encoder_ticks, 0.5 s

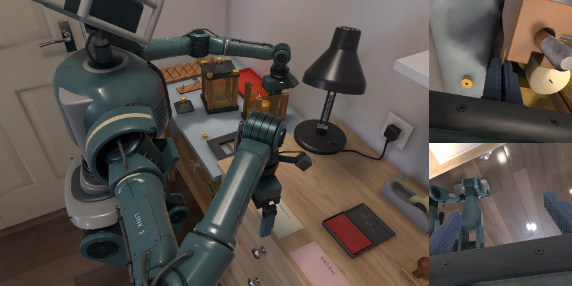R joints 112 92 -87 135 -72 108 -134, 269 -349 1033, 0 -1 -100, 0 -100 1, 110. L joints 79 25 -82 53 80 -86 -63, 609 216 856, 0 -1 -100, -100 1 0, 2. Torso joints 364. Base. Camera 64 -730 1597, 22 71 -67, 95 -30 0
3327,3090,1053,3585,1225,3278,525,110,2944,2332,1117,2655,2963,1068,1336,2,364,0,0,2048

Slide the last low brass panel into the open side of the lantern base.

3326,3091,1052,3586,1224,3277,525,110,2918,2325,1115,2637,2955,1098,1326,0,364,0,0,2048
